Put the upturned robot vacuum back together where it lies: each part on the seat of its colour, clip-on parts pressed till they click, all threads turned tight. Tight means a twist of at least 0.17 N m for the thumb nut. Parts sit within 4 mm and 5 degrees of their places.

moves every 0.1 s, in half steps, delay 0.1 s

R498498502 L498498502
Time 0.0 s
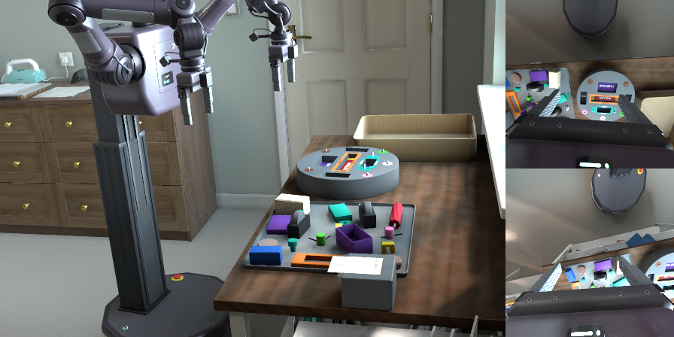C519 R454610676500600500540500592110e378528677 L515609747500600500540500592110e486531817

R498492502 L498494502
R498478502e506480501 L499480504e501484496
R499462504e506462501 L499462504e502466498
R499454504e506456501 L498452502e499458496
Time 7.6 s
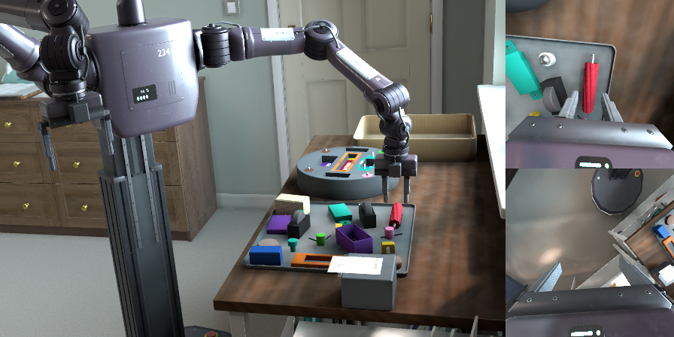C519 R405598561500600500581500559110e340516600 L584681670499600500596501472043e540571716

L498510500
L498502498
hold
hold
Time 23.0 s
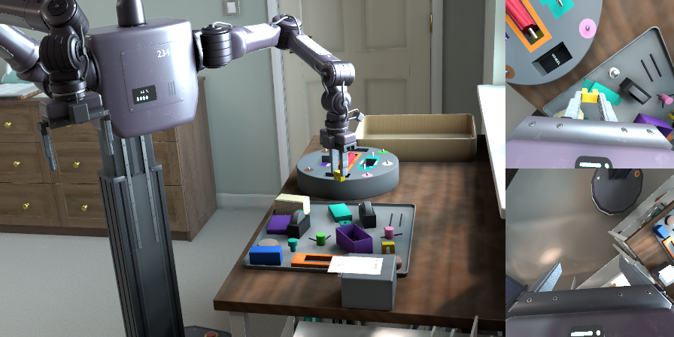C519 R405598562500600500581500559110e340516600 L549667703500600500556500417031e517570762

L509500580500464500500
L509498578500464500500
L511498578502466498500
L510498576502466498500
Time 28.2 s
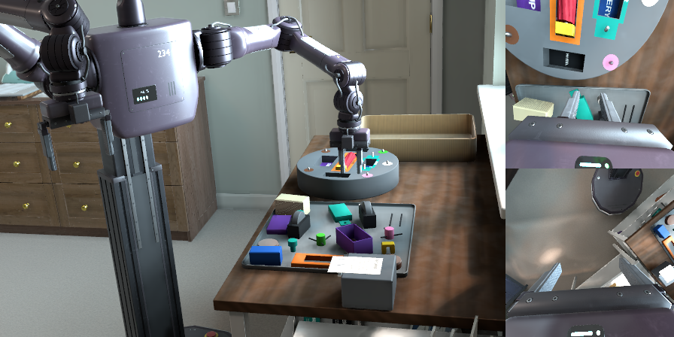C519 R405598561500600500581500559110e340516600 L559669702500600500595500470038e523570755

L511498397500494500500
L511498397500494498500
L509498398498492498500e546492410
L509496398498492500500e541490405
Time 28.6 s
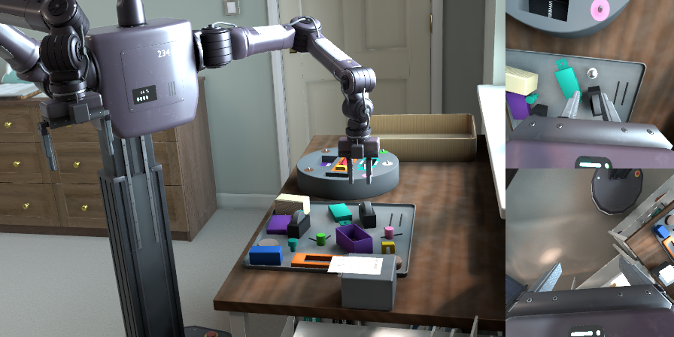C519 R405598561500600500581500559110e340516600 L561670681500600501597500475038e532570742

L511496397500494500500
L511498397500494498500
L511498397500492498500
L511498397500492500500
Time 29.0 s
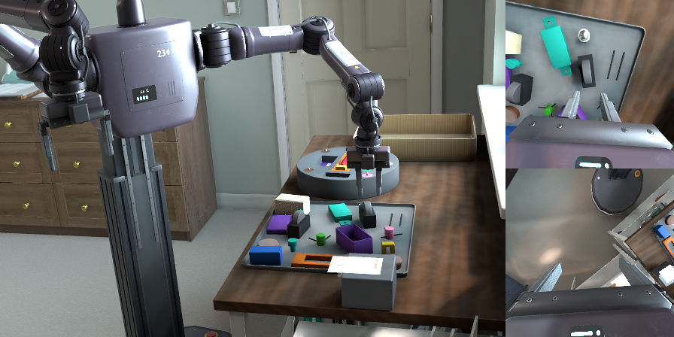C519 R405598561500600500581500559110e340516600 L564669658500600500598500480038e540569720

L509502398498494500500
L509508400498494500500
L510524412500494498500
L506540425500494498500
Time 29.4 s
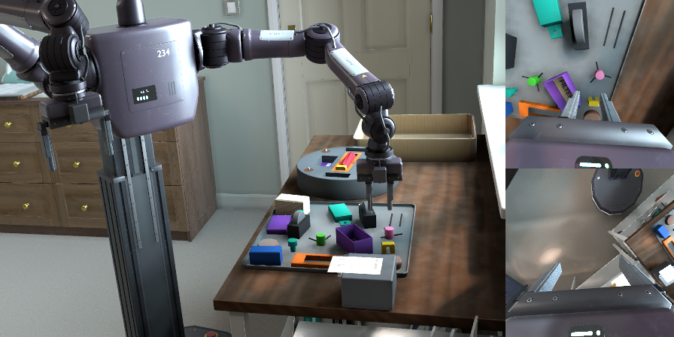C519 R405598561500600500581500559110e340516600 L567671635499600500599501486038e540571697

L504550450e474530418
L502552473
L502536491
L500518500
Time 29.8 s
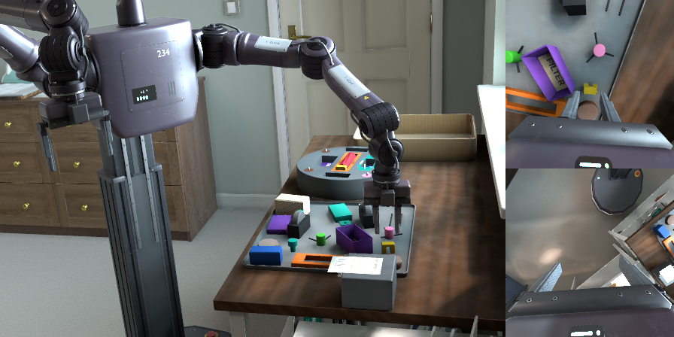C519 R405598561500600500581500559110e339516600 L569681622500600500599500488038e535578680

L500504502
L497500503500498500500
hold
hold
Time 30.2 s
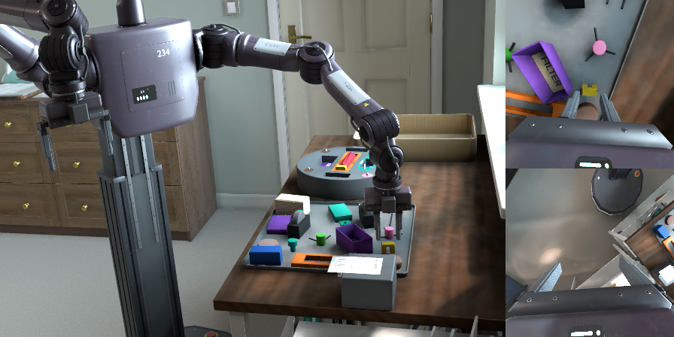C519 R405598561500600500581500559110e339516600 L569684622500600500599500489038e534579679

hold
hold
L499498504
L499498506
hold
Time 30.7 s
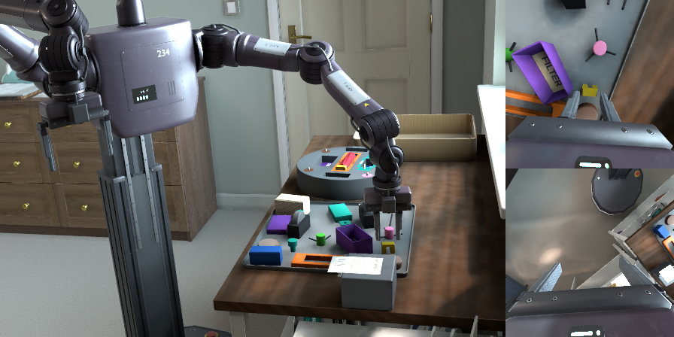C519 R405598561500600500581500559110e339516600 L569684622500600500599500489038e534579679

hold
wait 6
L497506503
L497512503
L497516503
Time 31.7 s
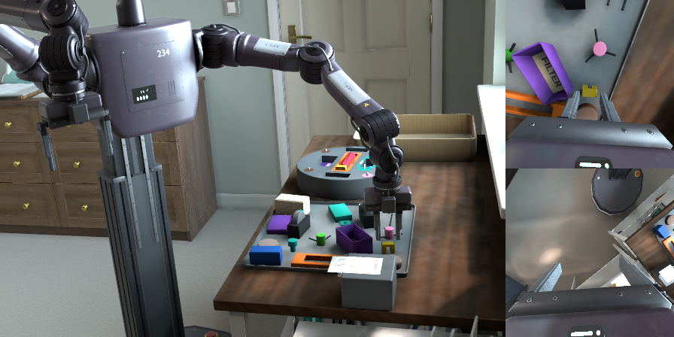C519 R405598561500600500581500559110e339516600 L569685622500600500599500489038e534580679

L498518502
L499516504
L499510504
hold
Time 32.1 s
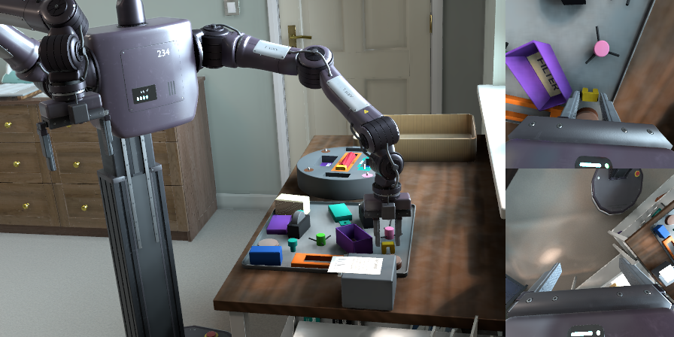C519 R405598561500600500581500559110e339516600 L569689623500600500599500489038e533583677

hold
L498498500500500500462
hold
hold
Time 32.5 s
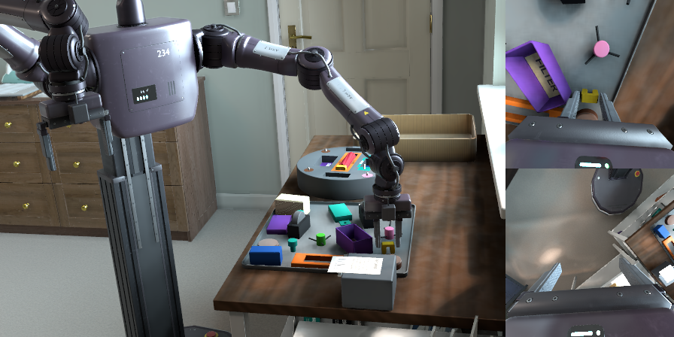C519 R405598561500600500581500559110e339516600 L569689623500600500599500489038e533583677

hold
hold
hold
L498496502
L498490502
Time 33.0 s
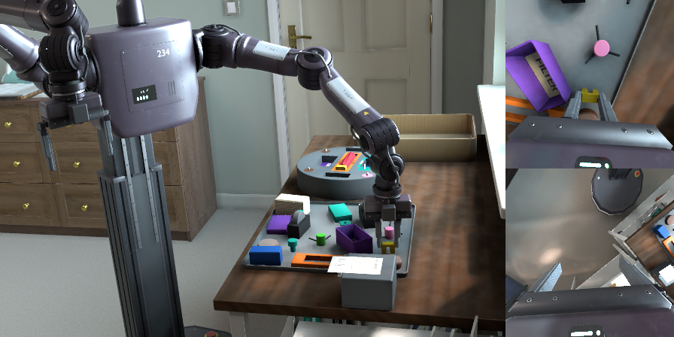C519 R405598561500600500581500559110e339516600 L569689622500600500599500489031e533583677

L497478505
L498452509
L498428519
L498416539500502500500
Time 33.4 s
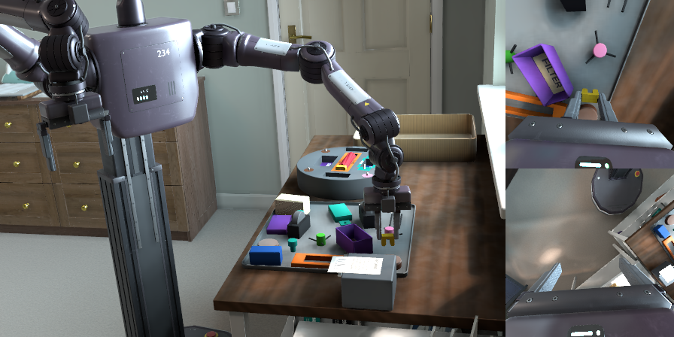C519 R405598561500600500581500559110e339516600 L569682623500600500599500489031e535579680

L499414562500504500500
L498430584500504500500
L499452598500506502500e513470596
L500476604500506502500e504482593
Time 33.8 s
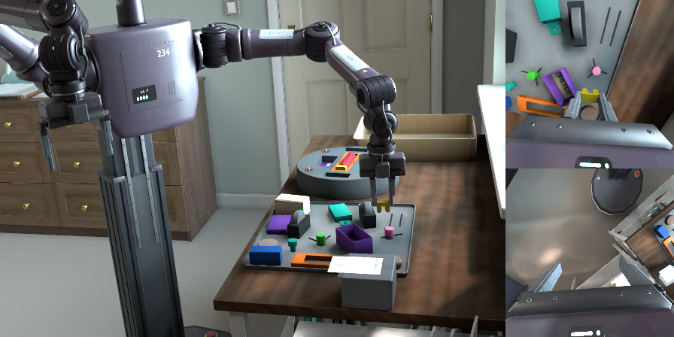C519 R405598561500600500581500559110e339516600 L568665638501600500599499486031e540569699

L498492605500506500500e496492593
L498498605500506500500
L498498605500506500500
L499500607500506500500
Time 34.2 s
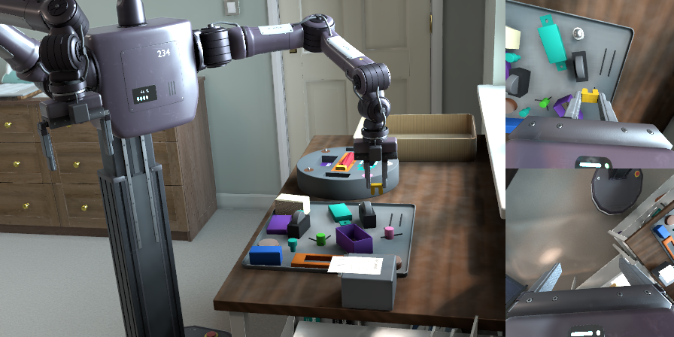C519 R405598561500600500581500559110e340516600 L568663662500600499598500482031e539567722

L499500607502506500500
L498498603502506500500
L500498602500504500500
L498498605500504500500
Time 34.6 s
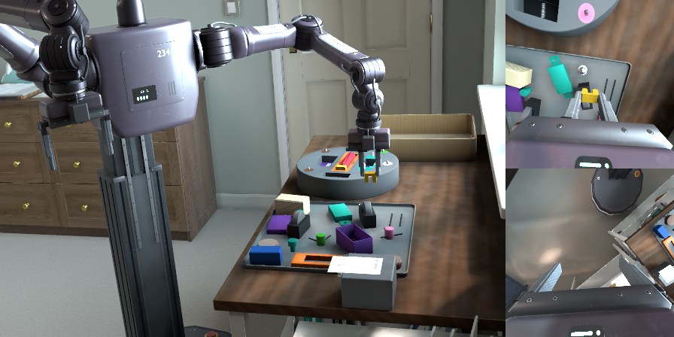C519 R405598561500600500581500559110e340516600 L568663688500600500597499477031e530569746

L498498605500506500500
L498498605500506500500
L498498605502506500500e450512554
L498498603502506500500e453510547
